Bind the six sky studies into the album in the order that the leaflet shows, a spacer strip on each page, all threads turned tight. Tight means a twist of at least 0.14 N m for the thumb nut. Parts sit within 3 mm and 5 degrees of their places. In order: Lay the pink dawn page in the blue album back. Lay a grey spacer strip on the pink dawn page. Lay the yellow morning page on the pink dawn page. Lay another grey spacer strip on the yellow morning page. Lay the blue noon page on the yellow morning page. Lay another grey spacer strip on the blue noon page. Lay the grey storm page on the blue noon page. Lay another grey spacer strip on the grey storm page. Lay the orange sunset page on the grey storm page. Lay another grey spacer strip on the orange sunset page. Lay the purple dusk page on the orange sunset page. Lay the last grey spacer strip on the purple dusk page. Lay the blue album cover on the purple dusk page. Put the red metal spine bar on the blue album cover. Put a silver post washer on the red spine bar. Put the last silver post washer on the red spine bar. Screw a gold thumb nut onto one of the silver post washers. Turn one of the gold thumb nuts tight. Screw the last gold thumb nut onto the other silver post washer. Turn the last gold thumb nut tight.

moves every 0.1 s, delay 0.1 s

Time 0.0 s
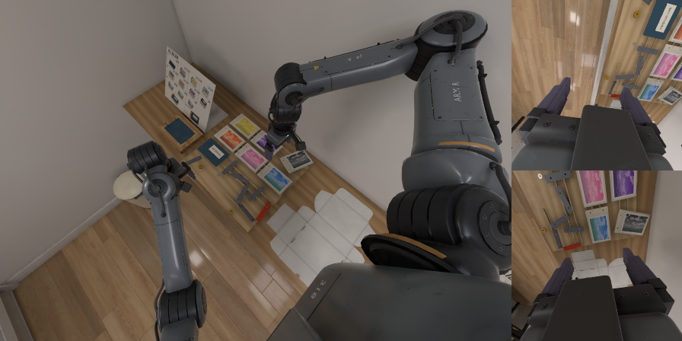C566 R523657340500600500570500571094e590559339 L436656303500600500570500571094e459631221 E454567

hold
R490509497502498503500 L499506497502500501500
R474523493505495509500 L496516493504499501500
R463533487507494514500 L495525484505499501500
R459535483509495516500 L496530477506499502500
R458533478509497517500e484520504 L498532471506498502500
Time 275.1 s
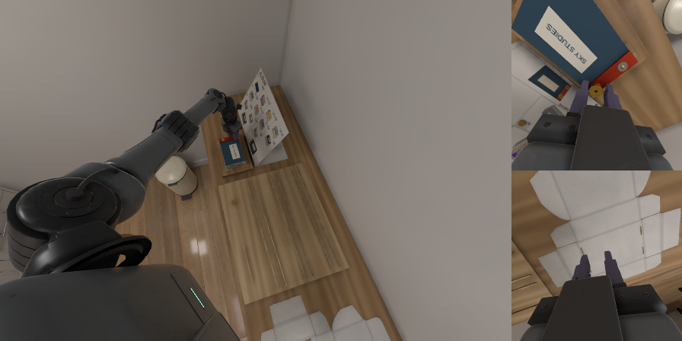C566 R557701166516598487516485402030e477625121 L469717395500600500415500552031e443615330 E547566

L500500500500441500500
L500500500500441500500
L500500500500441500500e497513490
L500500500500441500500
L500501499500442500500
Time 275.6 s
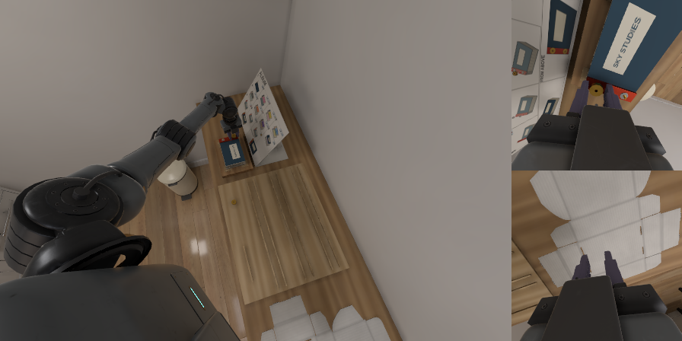C566 R557701165516598487516485402030e477625121 L469717396500600500416500446031e440621326 E547566

L500500500500442500500e501516487
L500500500500442500500
L500500500500442500500
L500501500500441501500
L500501500500441501500
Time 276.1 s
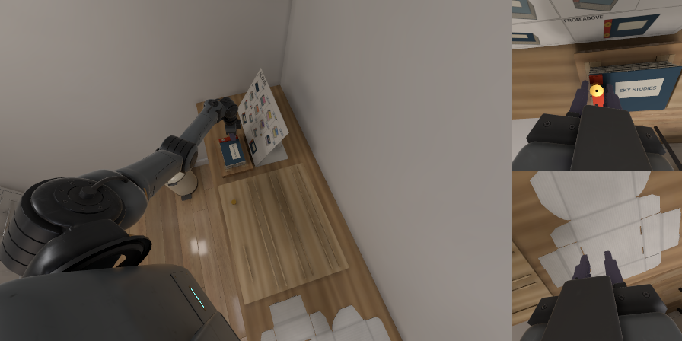C566 R557701165516598487516485402030e477625121 L469717395500600500501500400031e441630319 E547566

L501500500500442500500
L500500500500442500500
L500500500500442500500
L500500500500442500500
L501500500500442501500
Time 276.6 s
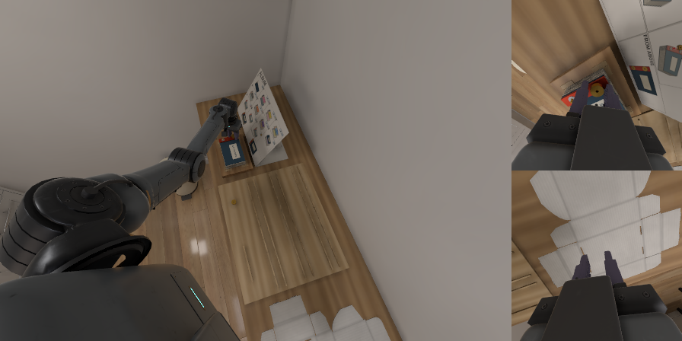C566 R557701165516598487516485402030e477625121 L469717395500600499591499458031e447634312 E547566

L501500500500442501500
L500499501501442501500
L499500500500442501500
L500500501500442500500
L500500501500442500500
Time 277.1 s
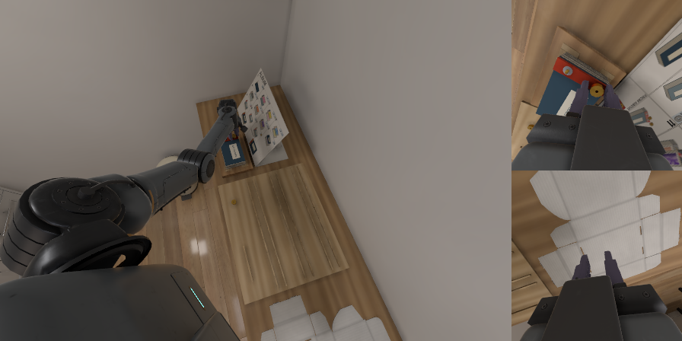C566 R557701165516598487516485402030e477625121 L469717395501600500570500572031e454633312 E547566

L500500500500442501500
L500500500500443501500
L500499500500442500500
L500499500500442500500
L500500500500446501481
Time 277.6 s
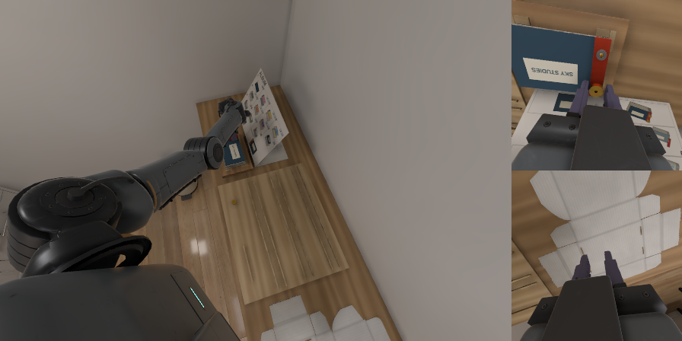C566 R557701165516598487516485402030e477625121 L469717396501600500466500594031e461624319 E547566

L500500500500467501500
L500499500500489500500
L500500499
hold
hold
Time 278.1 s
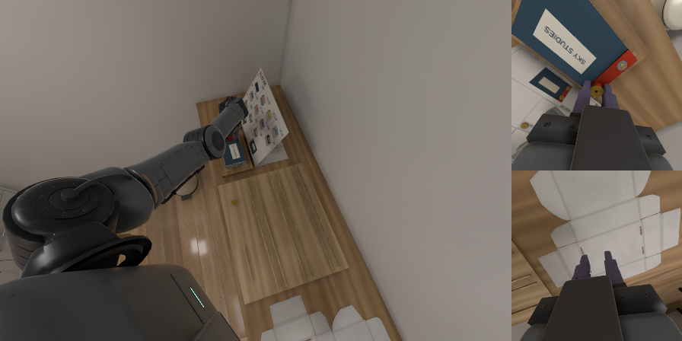C566 R557701165516598487516485402030e477625121 L469717395500600501423500564024e462619322 E547566

hold
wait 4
L500500500500525500500
L500500500500550500500
L500500500500558500500
L500500500500558500500e492518487
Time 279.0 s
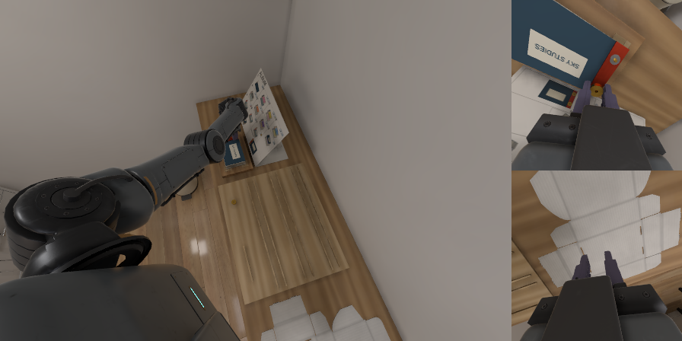C566 R557701165516598487516485402030e477625121 L469717395500600501452500588024e462622320 E547566

L500500500500558500500
L499500500500558500500
L499500500500558500500
L499500500500558500500
L499500500500558500500
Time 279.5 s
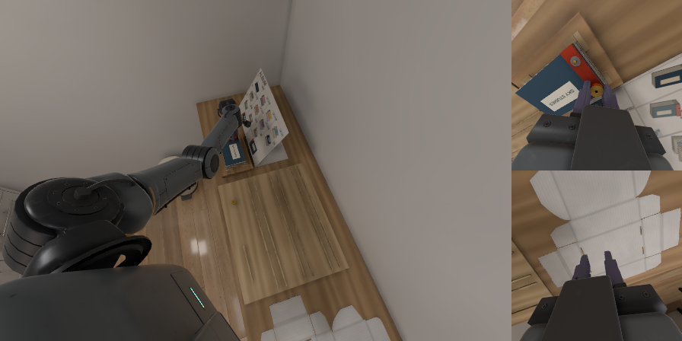C566 R557701165516598487516485402030e477625121 L470717395501600500558499582024e457631313 E547566

L499500500500558500500
L499500500500558500500
L499500500500558500500
L499500500500559500500
L499500500500558500500
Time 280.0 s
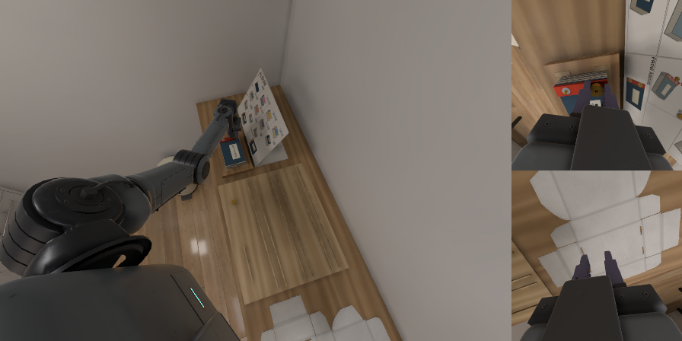C566 R557701165516598487516485402030e477625121 L470717395500600500600500495024e449635312 E547566

L499500500500558500500
L499500500500558500500
L499500501500558500500
L499500501500558500500
L499500501500558500500
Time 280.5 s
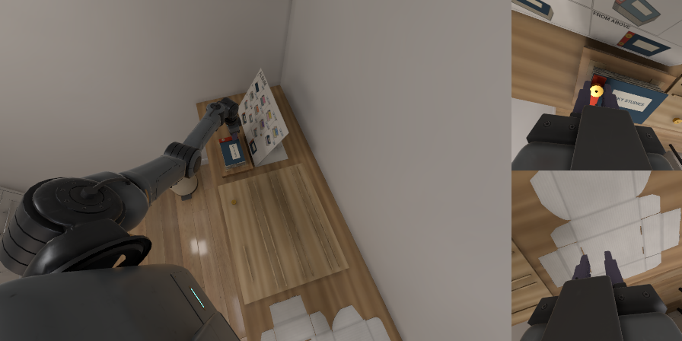C566 R557701166516598488516485402030e477625121 L470717395500600500539500408024e442631317 E547566

L499500501500558500500
L499500501500558500500
L499500501500558500500
L499500501500558500500
L499500501500558500500e502489509
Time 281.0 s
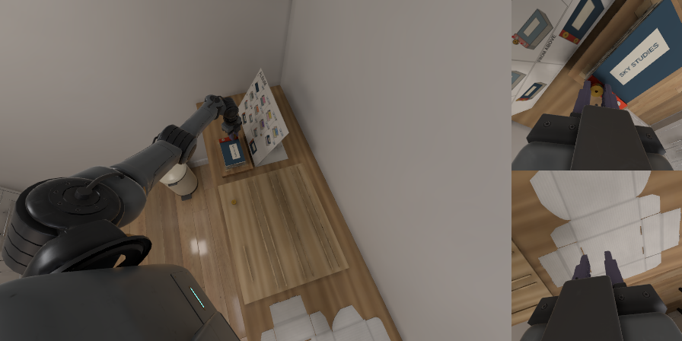C566 R557701165516598487516485402030e477625121 L470717395499600500426499432024e441622325 E547566

L499500501500558500500
L499500501500555500500
L499500501500544500500
L499500500500530500500
L499500500500515500500
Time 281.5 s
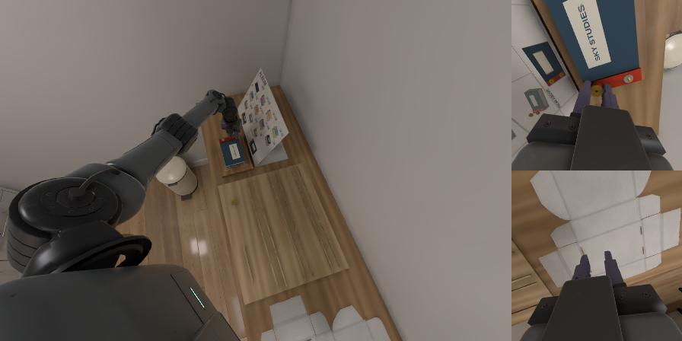C566 R557701166516598487516485402030e477625121 L470717395500600500404500528023e443617329 E547566

hold
hold
L499500500500500500510
L499500500500500500509
hold
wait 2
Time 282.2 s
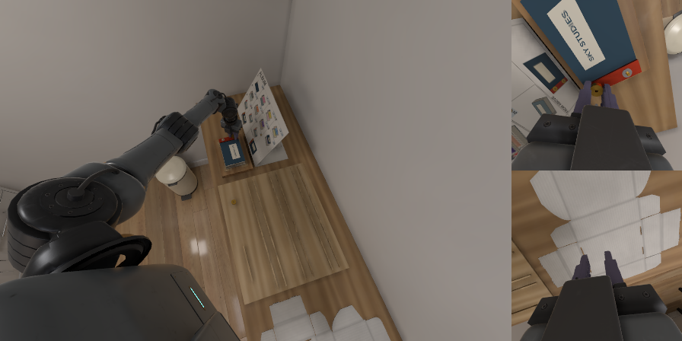C566 R557701165516598487516485402030e477625121 L470717395500600500408500540022e443616330 E547566

hold
hold
hold
hold
L501500500500478500500
L500500500500460500481
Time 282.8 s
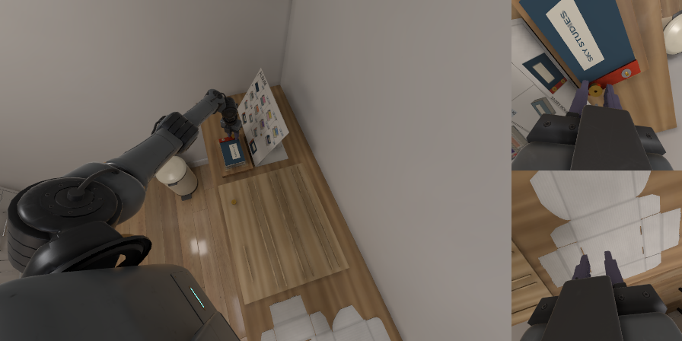C566 R557701165516598487516485402030e477625121 L469717395500600500408500540031e443616330 E547566

L499500499500471500500
L499500500
hold
L500500501500500500500
hold
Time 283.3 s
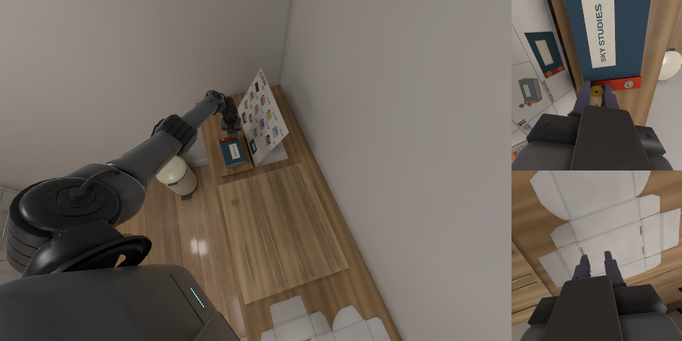C566 R557701165516598487516485402030e477625121 L469717395500600500400500502024e442618329 E547566

hold
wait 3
L500500501500503500500
L500500501500507500500
L500500500500508500500
L500500500500508500500
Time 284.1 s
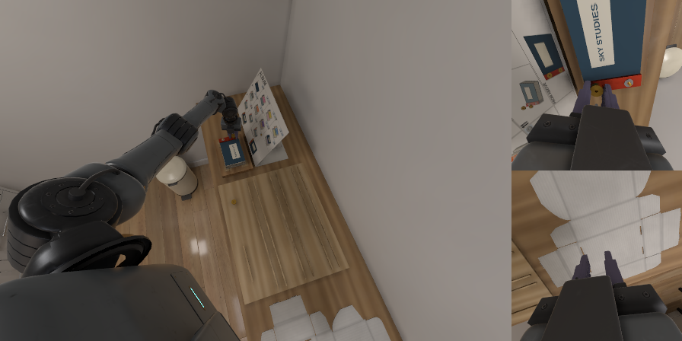C566 R557701165516598487516485402030e477625121 L469717395500600500400500507024e442617329 E547566

hold
L500500500500502500500
hold
hold
L500500500500500500510
L500500500500500500507
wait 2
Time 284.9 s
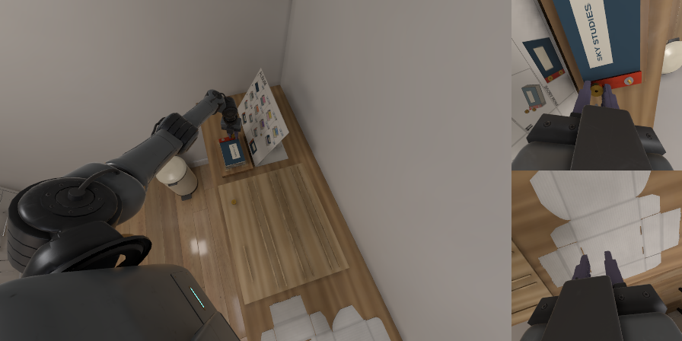C566 R557701165516598487516485402030e477625121 L469717395500600500401500514024e443617329 E547566

hold
hold
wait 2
L500500500500516500500
L500500500500530500481
L500500500500522500500
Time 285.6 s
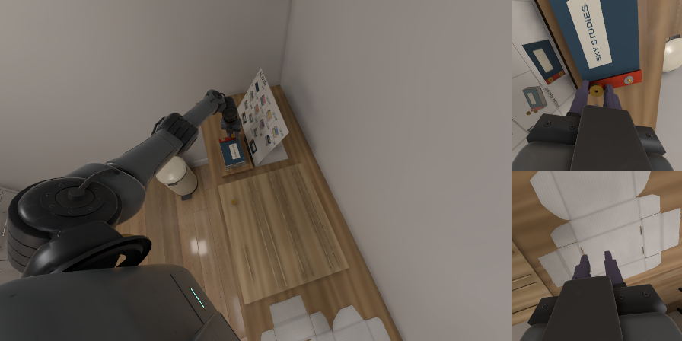C566 R557701165516598487516485402030e477625121 L469717395500600500403500524031e443616330 E547566

L500500500
hold
hold
hold
hold
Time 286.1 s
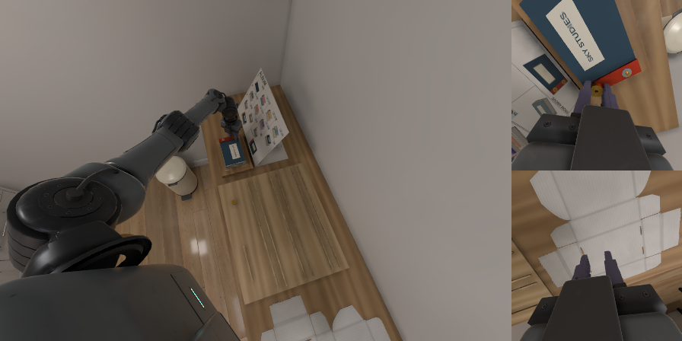C566 R557701165516598487516485402030e477625121 L469717395500600500409500542023e444615330 E547566

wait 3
L500500500500504500500
L500500500500509500500
L500500500500511500500
L500500500500510500500
L500500500500506500500
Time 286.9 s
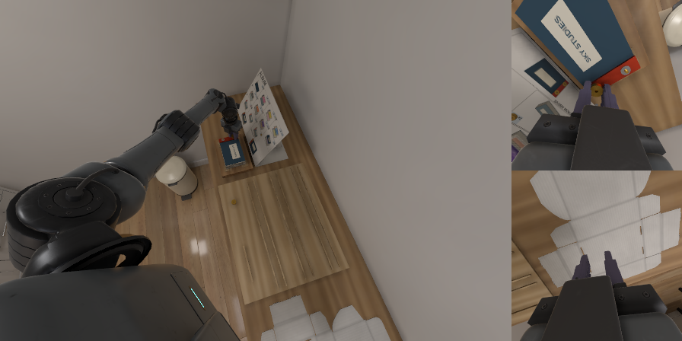C566 R557701165516598487516485402030e477625121 L469717395500600500414500551022e444615330 E547566

L500500500500503500500
hold
hold
L500500500500501500510
L500500500500501500509
hold
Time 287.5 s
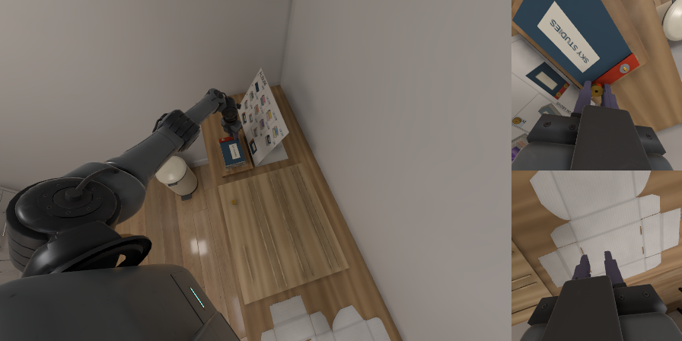C566 R557701165516598487516485402030e477625121 L469717395500600500416500555022e444615331 E547566

hold
hold
hold
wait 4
L500491500
L500483500501499500505
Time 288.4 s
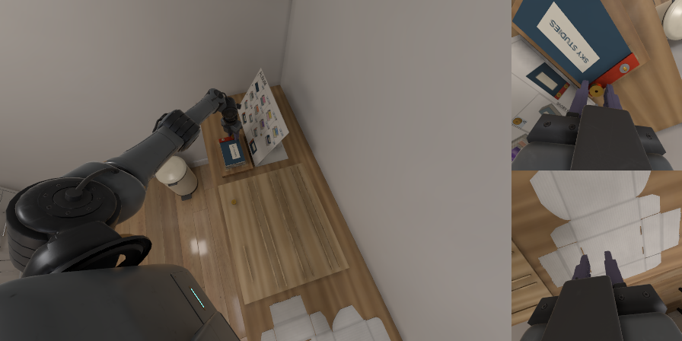C566 R557701165516598487516485402030e477625121 L469717395500600500417500556031e444615331 E547566

L503484500502494500500
L508489498502489500500
L513495497503485500500e496512492
L514499496504482500500e497515489
L514502493504479499500e497515489
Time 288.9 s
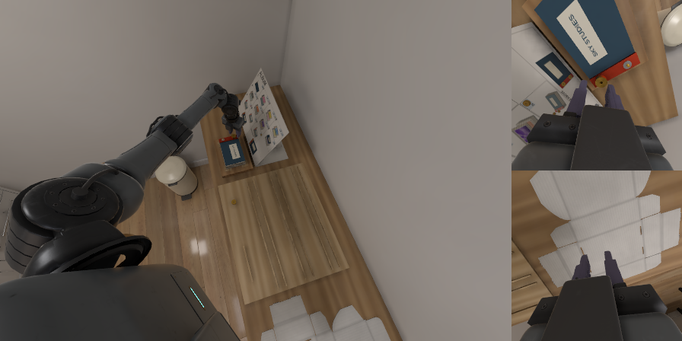C566 R557701166516598487516485402030e477625121 L473710395499600504410498543036e438619328 E547566

L515502492504477498500e497516487
L516502490504475498500e497519484
L516503486504472497500
L515502482504470496500
L514501479504468495500
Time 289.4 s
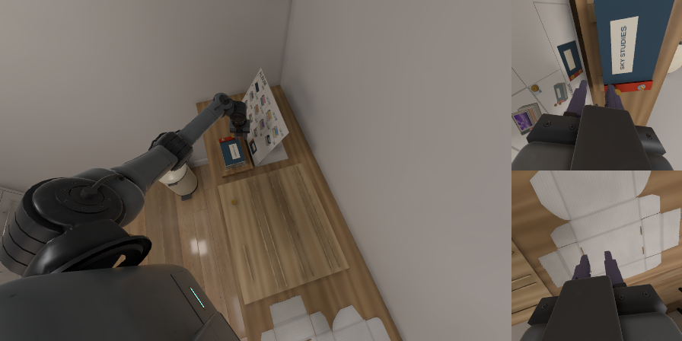C566 R557701165516598487516485402030e477625121 L481711390499599511400499497036e436629320 E547566

L513500476503465494500
L512498473502463493500
L509498470501461493500e501526460
L507499467501460493500e502526455
L505500464500458493500
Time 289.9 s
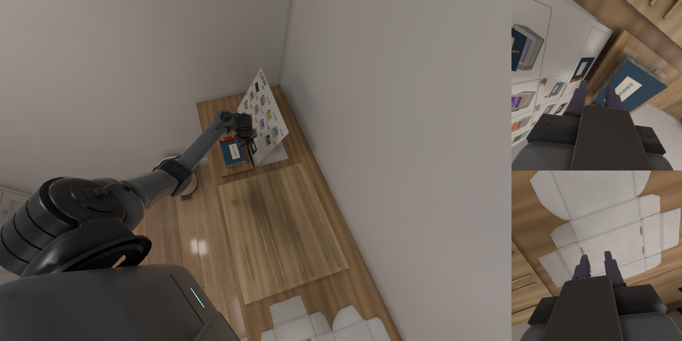C566 R557701166516598487516485402030e477625121 L488711376501599516425512435036e434642303 E547566

L502501463499457492500
L499501462498456492500
L497501460498455493500
L495501459497455494500
L492502460497455494500
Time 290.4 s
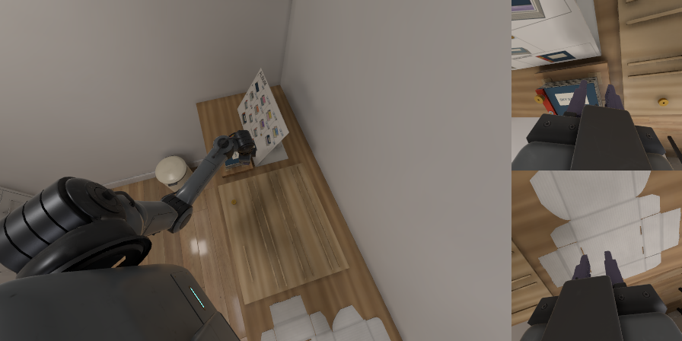C566 R557701165516598487516485402030e477625121 L488710357502599516491516402036e434652277 E547566

L490502460496455495500
L488504460496456495500
L488509462496457496500
L486514463496458497500
L486516465496461498500
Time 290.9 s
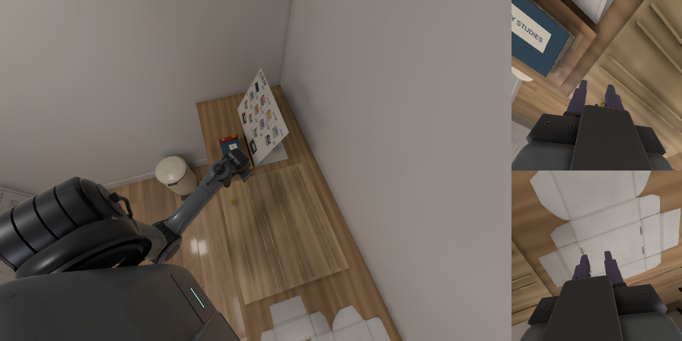C566 R557701165516598487516485402030e477625121 L482713333501600509576505435036e427654256 E547566

L485516466496463498500
L486516469496466498500
L487516473496469499500
L488516476497473500500
L490516480498478500500
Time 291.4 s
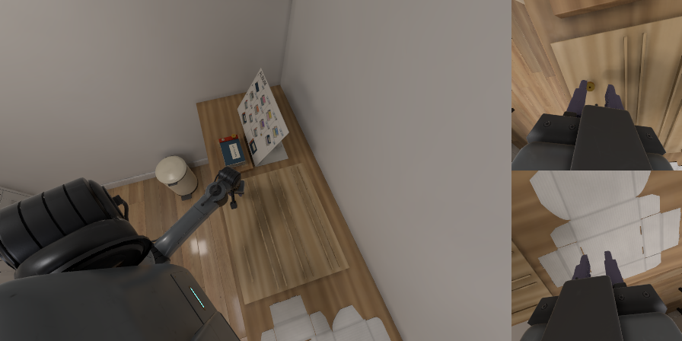C566 R557701165516598487516485402030e477625121 L475722315501600502600499499036e422651242 E547566

L494510488499487500500
L498503496
hold
hold
hold
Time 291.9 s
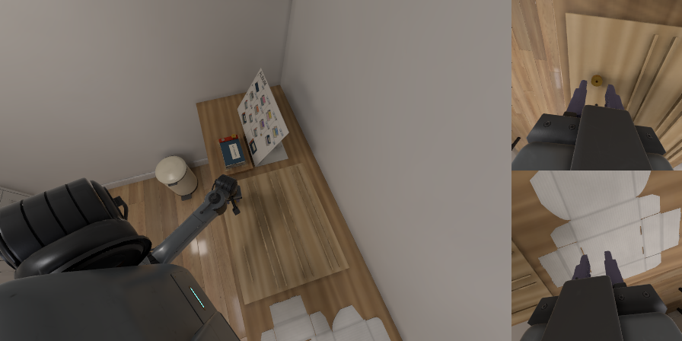C566 R557701165516598487516485402030e477625121 L472726310500600500598500520036e422650237 E547566

hold
hold
L500510500
L500519500499500500500
L501518499
L500512500
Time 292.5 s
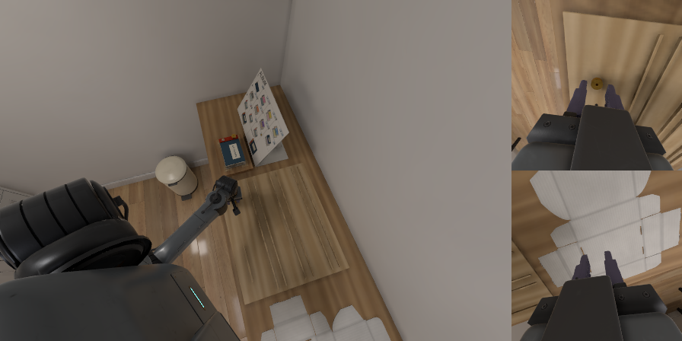C566 R557701165516598487516485402030e477625121 L472730310500600500598500520036e424651237 E547566

L499508500
L500506500
L501504500
hold
hold
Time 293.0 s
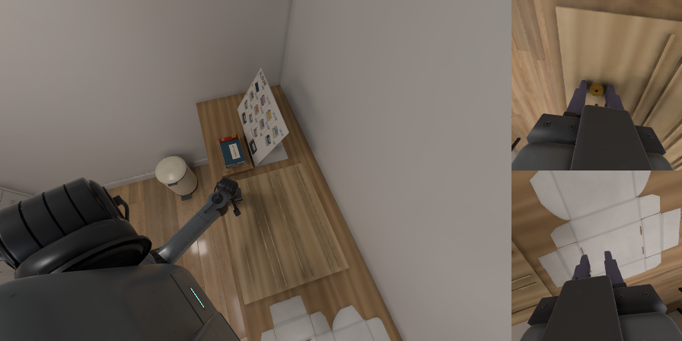C566 R557701165516598487516485402030e477625121 L472735310500600499598500520036e426651238 E547566

L500500500500500500476
hold
hold
hold
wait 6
L500491500
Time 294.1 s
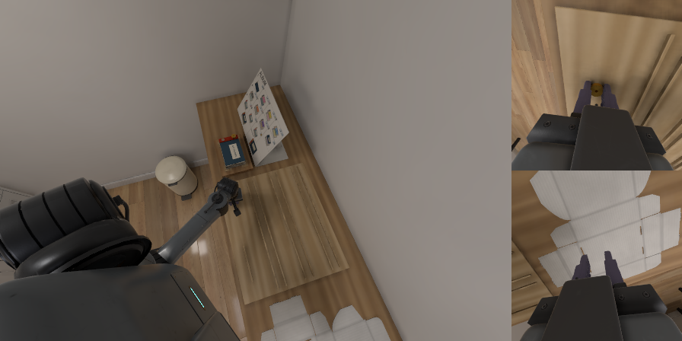C566 R557701165516598487516485402030e477625121 L472735310500600499598500520022e426651238 E547566

L499481501
L498471508500496500500
L497466518500492500500
L494470537500488500500
L490477553500485501500
